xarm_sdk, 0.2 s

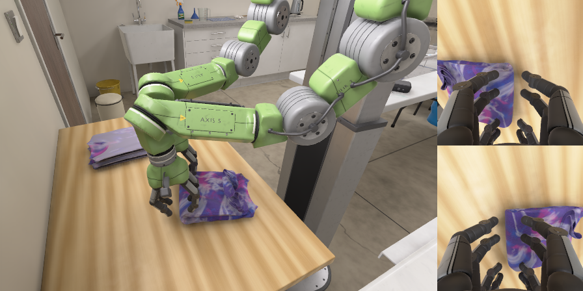R 393 -7 52, -14 3 -99, -97 20 14, 38, tips 18 -27 147, 18 27 147, -18 27 147, -18 -27 147. L 418 109 50, -14 3 -99, 97 -21 -15, 38, tips 19 27 147, 18 -27 147, -18 -27 147, -18 28 146. Base. Camera 465 533 518, -28 -78 -57, -94 33 1
right.set_servo_cartesian([392.5, -7.2, 52.1, 171.8, 0.3, -102.0])
right.set_gripper_position(257)
right.move_thumb(18.2, -27.4, 146.6)
right.move_index(18.4, 26.8, 146.8)
right.move_middle(-18.4, 27.1, 146.7)
right.move_ring(-18.4, -27.1, 146.7)
left.set_servo_cartesian([418.3, 109.2, 50.0, -171.6, 0.0, 77.8])
left.set_gripper_position(256)
left.move_thumb(18.6, 26.8, 146.7)
left.move_index(18.4, -27.1, 147.0)
left.move_middle(-18.4, -27.3, 146.8)
left.move_ring(-18.4, 27.6, 146.5)
base.move(0.0, 0.0, 0.0)

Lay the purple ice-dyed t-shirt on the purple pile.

right.set_servo_cartesian([392.1, -7.6, 49.5, 171.8, 0.3, -102.0])
right.set_gripper_position(256)
right.move_thumb(18.2, -27.3, 146.6)
right.move_index(18.4, 26.7, 146.8)
left.set_servo_cartesian([418.3, 109.7, 48.5, -171.6, 0.0, 77.9])
left.set_gripper_position(254)
left.move_thumb(18.7, 26.8, 146.7)
left.move_index(18.4, -26.9, 147.1)
left.move_middle(-18.4, -27.9, 146.9)
left.move_ring(-18.4, 28.2, 146.5)
base.move(-0.1, 0.2, 0.0)
